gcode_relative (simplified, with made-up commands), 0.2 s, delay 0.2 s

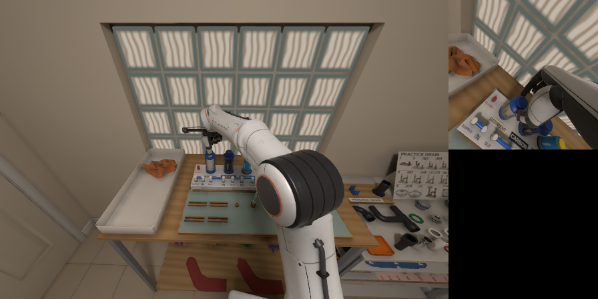R 681 385 196, 2 2 -100, 95 32 2, 22, tips 17 38 176, 23 99 178, 9 64 90, -14 61 80, -31 59 73. Base. Camera 28 175 697, 80 15 -58, 19 -98 0

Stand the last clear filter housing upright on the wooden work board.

G91 G1 X0.4 Y-0.9 Z1.7 A0.0 B0.0 C0.0 S29.1
M100 (thumb) 1.5 -0.6 1.0
M100 (index) -0.8 -1.2 0.0
M100 (middle) 0.0 -0.9 6.4
M100 (ring) 0.1 0.9 -0.5
M100 (little) 0.4 -1.8 0.2
